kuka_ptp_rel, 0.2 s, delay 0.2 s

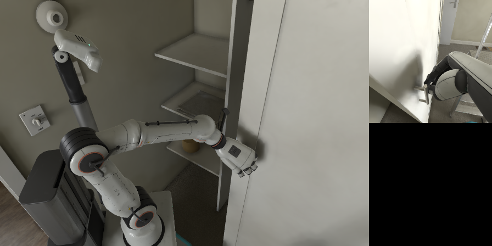R joints -29 -20 135 -59 45 111, 525 158 1011, 38 39 -84, 64 -77 -7, 0, tips 20 62 175, 30 76 178, 5 74 178, -18 74 173, -39 76 155. Torso joints 424. Camera 206 -502 1798, 7 77 -64, 99 -13 -4

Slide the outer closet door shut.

PTP_REL {A1 -3.47, A2 -0.46, A3 0.44, A4 -1.61, A5 2.81, A6 2.20}
SET_thumb({thumb_x 0.6, thumb_y 5.9, thumb_z -2.1})
SET_index({index_x 0.0, index_y -2.9, index_z -1.5})
SET_middle({middle_x 0.2, middle_y -2.4, middle_z -1.1})
